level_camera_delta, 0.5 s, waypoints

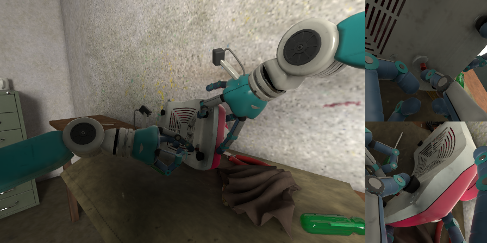R 72 74 399, -47 53 70, 88 21 43, 55, tips 0 -35 123, 75 0 122, 0 34 123, -78 0 120. L 15 148 388, 95 20 25, 20 -98 1, 5, tips 0 0 123, 19 0 91, 0 -19 91, -19 0 91. Head 44 12. Camera 234, 0 21 98, 100 0 0

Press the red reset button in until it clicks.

R500500500500500501485t500520493i500500500m500474490r503500501 L505501503500500500501t500500500i500500500m500500500r500500500 E500500
